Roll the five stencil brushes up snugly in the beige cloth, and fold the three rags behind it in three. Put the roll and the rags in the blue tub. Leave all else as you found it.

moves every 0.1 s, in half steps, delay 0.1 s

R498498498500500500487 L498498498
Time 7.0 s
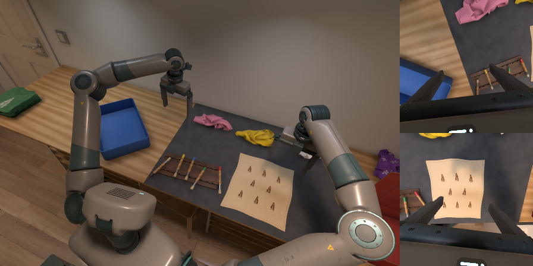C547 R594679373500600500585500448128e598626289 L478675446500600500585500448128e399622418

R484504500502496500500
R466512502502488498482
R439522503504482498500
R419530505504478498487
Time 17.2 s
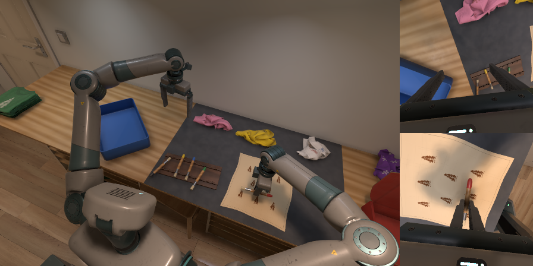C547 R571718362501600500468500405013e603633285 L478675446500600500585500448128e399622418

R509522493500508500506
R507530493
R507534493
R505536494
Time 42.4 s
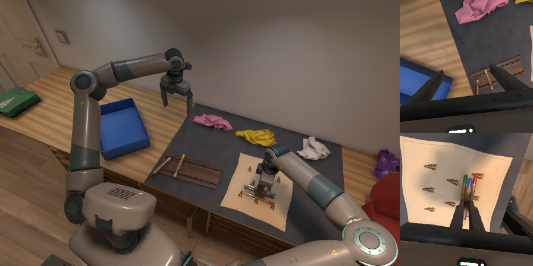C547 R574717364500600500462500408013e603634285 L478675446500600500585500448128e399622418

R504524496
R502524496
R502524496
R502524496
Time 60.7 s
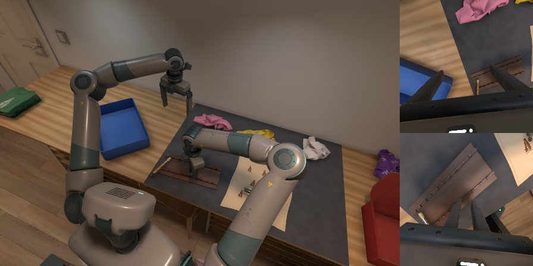C547 R497716382501600500540500408027e564624337 L478675446500600500585500448128e399622418

R389498522502468502503
R393496521502468502500
R399496519502470500500
R406498518500470500500
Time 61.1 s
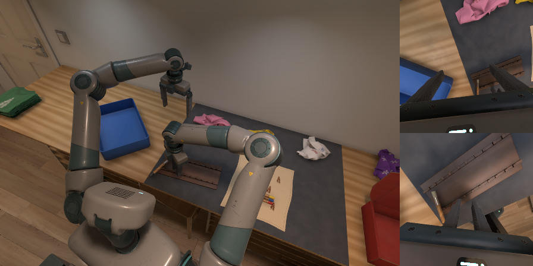C547 R479716386500600500556500417030e550625347 L478676447500600500585500448128e399622418

R414498517500470500500
R420498515500470502500
R432498515502470502503
R442498512502470502500e451516523
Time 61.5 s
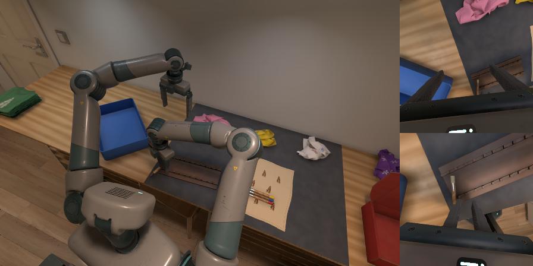C547 R464716390501600499569499428030e538628354 L478676446500600500585500448128e399622418

R461504508502478500500e464512516
R475512503
R488520501
R494526499
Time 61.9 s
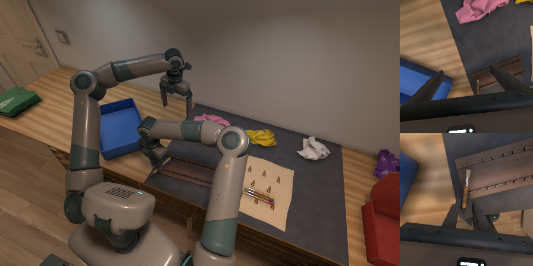C547 R456717392500600500578500437033e532630357 L478676446500600500585500448128e399622417

R498530500
R498530500500500500497
R498526500
R498522500
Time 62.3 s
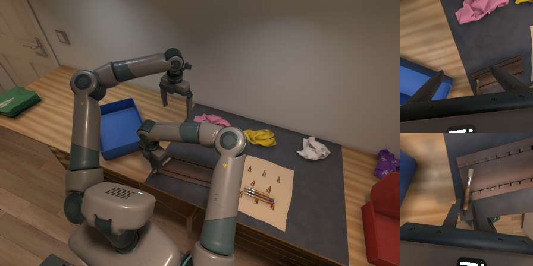C547 R456722392500600500578500438030e531632359 L478676446500600500585500448128e399622417

R498514498
hold
hold
hold
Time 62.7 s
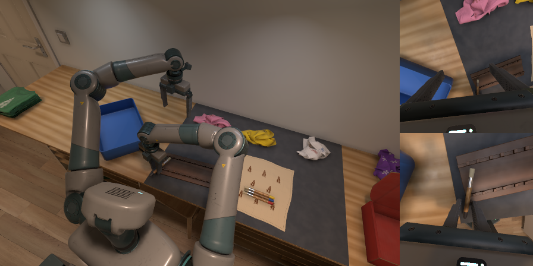C547 R455725392500600500578500438030e530634360 L478676446500600500585500448128e399622417

hold
hold
hold
R504498496
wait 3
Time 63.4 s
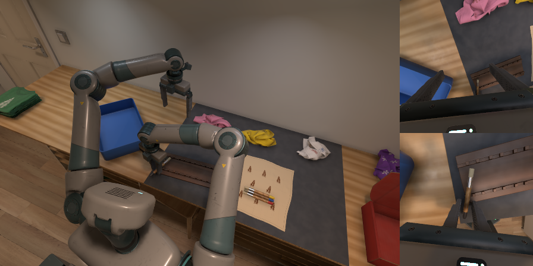C547 R455725392500600500578500438030e530634360 L478676446500600500585500448128e399622417

hold
R500498496500500500496
hold
R500498498500500500496
R500498498
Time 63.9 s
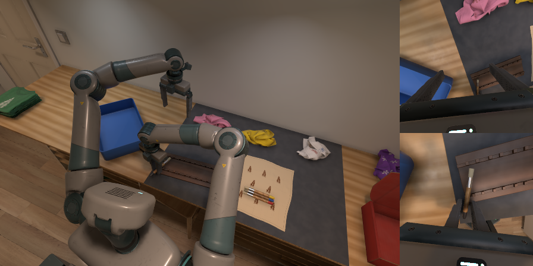C547 R456725392500600500578500438026e531634360 L478676446500600500585500448128e399622417

R500498498500500500496
hold
R500498496500500500496
hold
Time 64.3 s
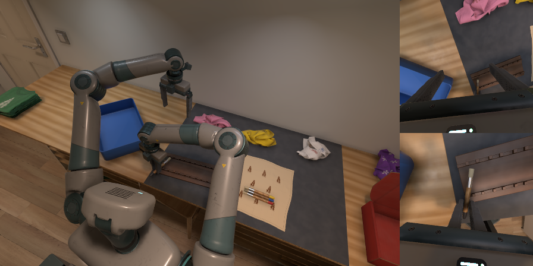C547 R455725392500600500578500438018e531634360 L478676446500600500585500448128e399622417

R500498496500500500496
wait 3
R500490498
R502480498
R502470496
